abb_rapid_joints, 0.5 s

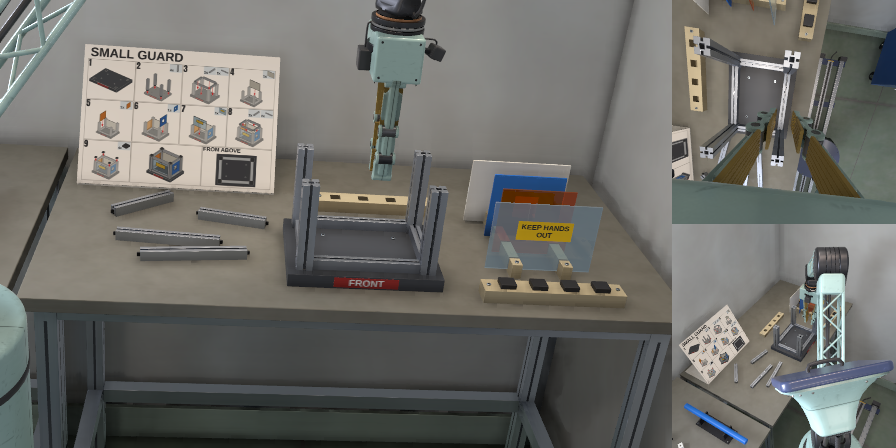R joints 58 34 96 0 49 32, 443 -671 241, 0 0 -100, -100 0 0, 30. Torso joints 161. Base. Camera -1126 -394 888, 89 -12 -44, -9 -99 9
MoveAbsJ [58.4,34.2,96.4,-0.3,49.4,32.0], vmax, fine, tool0;
g_MoveTo 30.1;
Set_torso [160.7];
Set_base [0.0,0.0,0.0];

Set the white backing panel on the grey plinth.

MoveAbsJ [58.4,34.4,96.2,-0.2,49.6,31.9], vmax, fine, tool0;
Set_base [-1.3,-95.1,0.1];
